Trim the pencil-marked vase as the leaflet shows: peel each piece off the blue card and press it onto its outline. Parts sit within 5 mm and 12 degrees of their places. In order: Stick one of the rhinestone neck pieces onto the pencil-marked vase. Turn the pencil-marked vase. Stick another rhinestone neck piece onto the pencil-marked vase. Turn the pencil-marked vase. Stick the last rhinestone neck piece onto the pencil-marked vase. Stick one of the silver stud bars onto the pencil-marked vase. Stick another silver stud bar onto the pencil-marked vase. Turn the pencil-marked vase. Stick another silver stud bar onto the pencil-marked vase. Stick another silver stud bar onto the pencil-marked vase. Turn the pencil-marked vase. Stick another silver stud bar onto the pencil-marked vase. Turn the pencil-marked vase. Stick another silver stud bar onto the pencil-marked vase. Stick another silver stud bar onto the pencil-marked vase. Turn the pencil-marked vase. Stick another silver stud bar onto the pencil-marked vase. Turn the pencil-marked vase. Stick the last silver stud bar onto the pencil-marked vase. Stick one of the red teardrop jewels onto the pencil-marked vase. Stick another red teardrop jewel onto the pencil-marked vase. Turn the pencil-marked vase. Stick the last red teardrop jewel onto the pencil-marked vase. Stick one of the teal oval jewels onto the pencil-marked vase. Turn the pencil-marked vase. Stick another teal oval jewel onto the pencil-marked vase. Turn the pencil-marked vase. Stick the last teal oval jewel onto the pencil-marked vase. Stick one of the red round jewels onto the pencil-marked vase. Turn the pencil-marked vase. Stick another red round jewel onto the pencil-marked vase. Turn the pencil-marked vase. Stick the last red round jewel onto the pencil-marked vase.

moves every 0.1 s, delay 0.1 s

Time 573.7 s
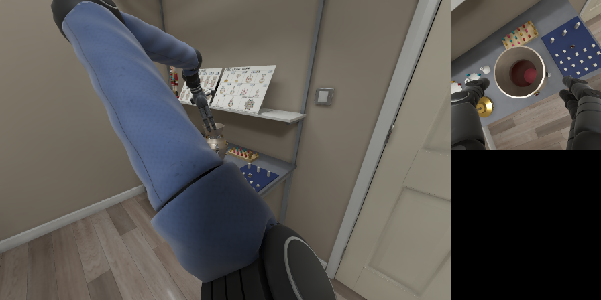C523 R475556500526593526522520405143t500416677i515582678m485582678e430473359 E428522

R512496516488513516500e597488555
R511498516489514515500e598496552
R509499515490513513500
R506500512492511511500
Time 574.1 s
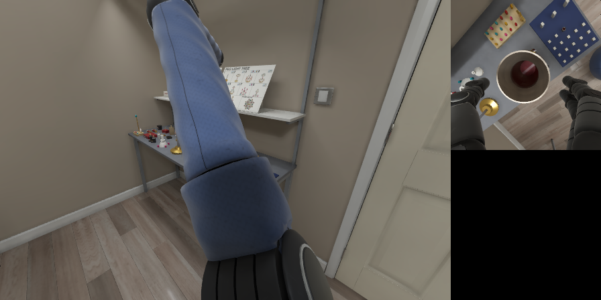C523 R478555505511599508503508400143t500416677i515582678m485582678e467465378 E428522

R503500507495507508500
hold
hold
hold
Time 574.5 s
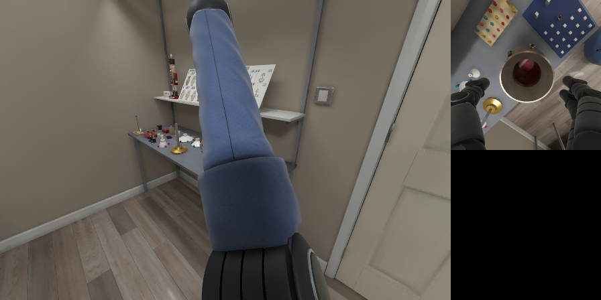C523 R479556509500600499492499400143t500416677i515582678m485582678e487466387 E428522

hold
hold
R502499499
R502500499
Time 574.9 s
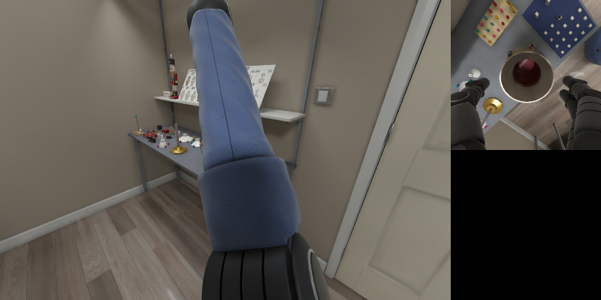C523 R479556509500600499492499400143t500416677i515582678m485582678e487466387 E428522

hold
hold
hold
R501512496501500500500
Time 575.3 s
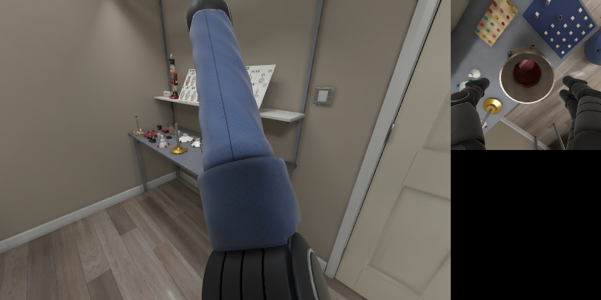C523 R480556509500600499492499400143t500416677i515582678m485582678e487467387 E428522

R500525495
R500527496
R501519498
R502509498
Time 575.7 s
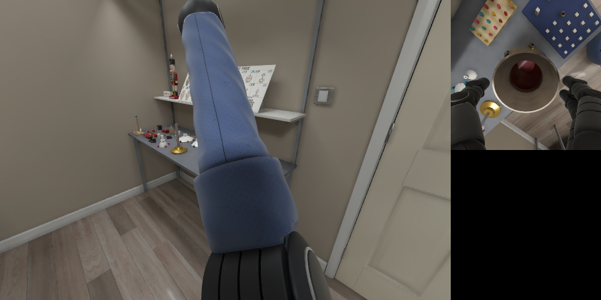C523 R480564508500600500492500400143t500416677i515582678m485582678e482468387 E428522

R501501498
R500497498
hold
hold
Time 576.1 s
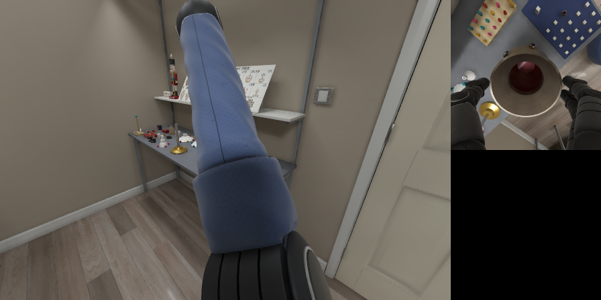C523 R480567508500600500492500400143t500416677i515582678m485582678e481469387 E428522

hold
hold
R500497498
hold
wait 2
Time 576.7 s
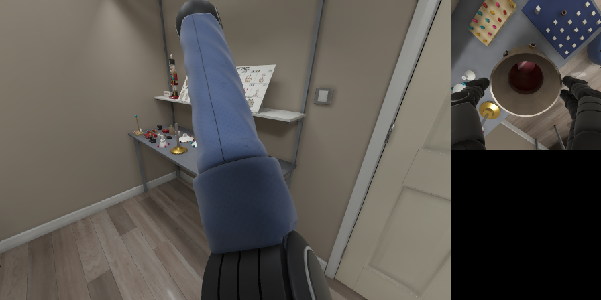C523 R480567508500600500492500400143t500416677i515582678m485582678e481469387 E428522

Rt500505500i500496500m500496500
Rt500513500i500488500m500489500
Ri500488500m500489500
Rt500508500i500489500m500489500
Rt500496500i500502500m500502500
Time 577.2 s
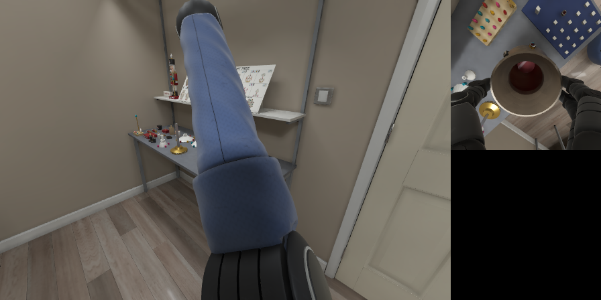C523 R480567508500600500492500400124t500426677i515572678m485572678e481469387 E428522

Rt500502502i500499501m500500501
Rt500510503i500494502m500495502
Rt500514503i500490502m500491502
Rt500516502i500487501m500488501
Rt500516501
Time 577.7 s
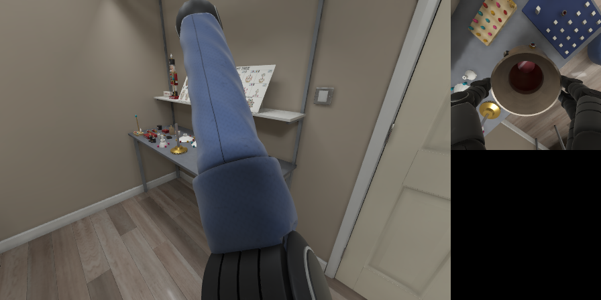C523 R480567508500600500492500400122t500425678i515570679m485570679e481469387 E428522

R501498498500500501500t500516501
hold
R501496498
R500494497
R500493496500499500500
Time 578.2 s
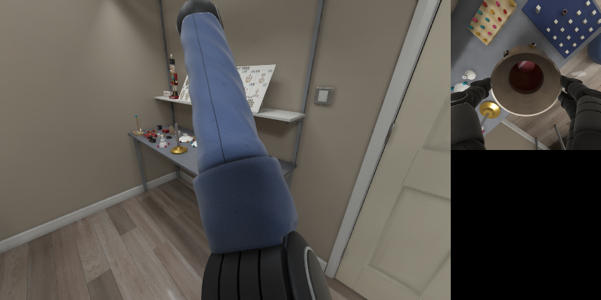C523 R480567508499600500492500400121t500425677i515569679m485569679e481468387 E428522

R499493496500495500500
R499493496500488500500
R500493497500479500500
R500494497500471500500
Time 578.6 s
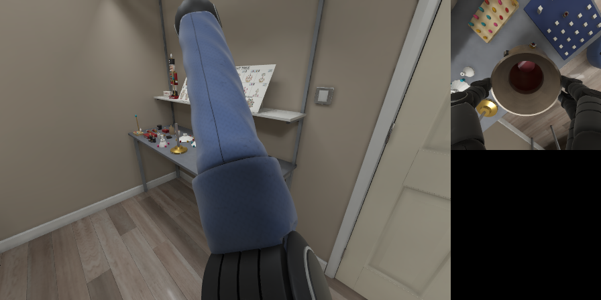C523 R479566507500600500500500400121t500425677i515569679m485569679e480468386 E428522

R500495498500463500500
R501496498500457500500
R501495498500455500500
R501496498500455500500
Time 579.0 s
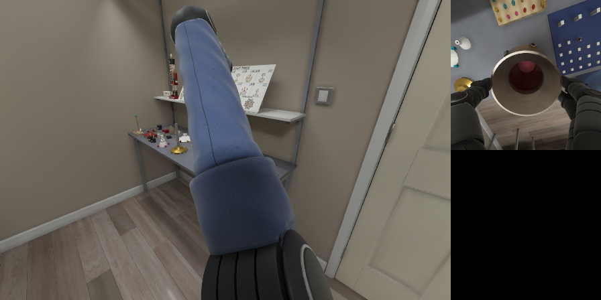C523 R479566507500600500549500413122t500425677i515569679m485569679e476472388 E428522

R501495498500455500500e502515513
R501496498500456500500e508508510
R501495497500457500500e510504507
R501495497500457500500e510505507
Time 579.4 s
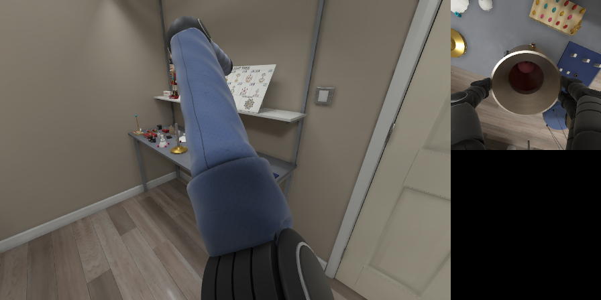C523 R479566507500600500589500454122t500425677i515570679m485569679e473476390 E428522

R501495498500460500500e510504505
R501496499501465500500e512501504
R501495498501474500500e512499504
R500494497500482500500e509502505
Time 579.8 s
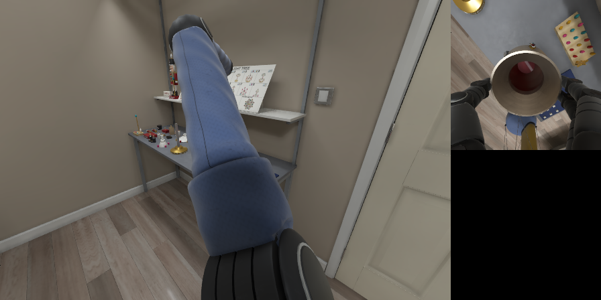C523 R479566507500600500598500518122t500425677i515570679m485569679e474475390 E428522

R500495497500490500500e505505505
R500498496e501508506
R500499496e502507506
R500497497e504506506
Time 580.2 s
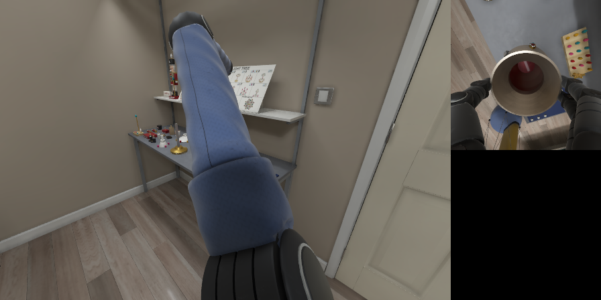C523 R479567506500600500594501535121t500425677i515570679m485569679e474474390 E428522

R500498498e505507506
hold
R501499498
R501500498
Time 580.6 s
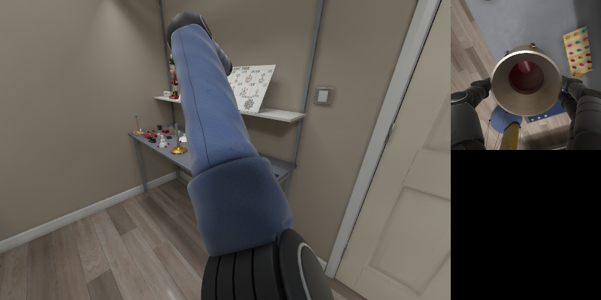C523 R479567506500600500594500535121t500426677i515570678m485570679e473474390 E428522

hold
hold
R501501498
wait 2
R501498499
hold
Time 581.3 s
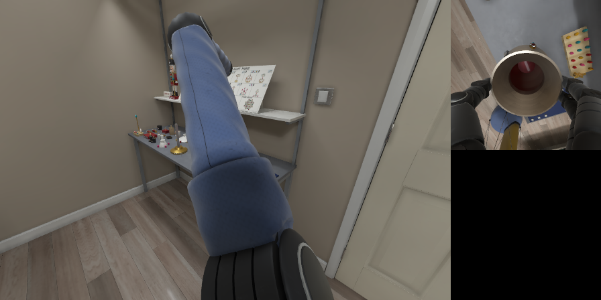C523 R479567506500600500594500535121t500426677i515570678m485570679e474475390 E428522

hold
hold
R500499498t500510502i500491501m500492501
R500500498501501500500t500503500i500497500m500498500
Rt500499500i500501500m500501500
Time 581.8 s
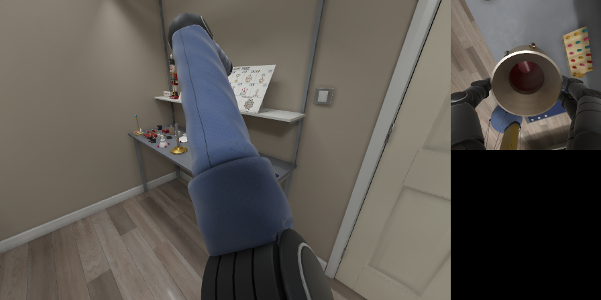C523 R479567506499600500594501535122t500426677i515571678m485570679e474475390 E428522

R500499498500500500500t500498500i500502500m500502500
R501493498t500497500i500503500m500503500
R501485498t500496500i500504500m500504500
R501475498t500494500i500508500m500508500
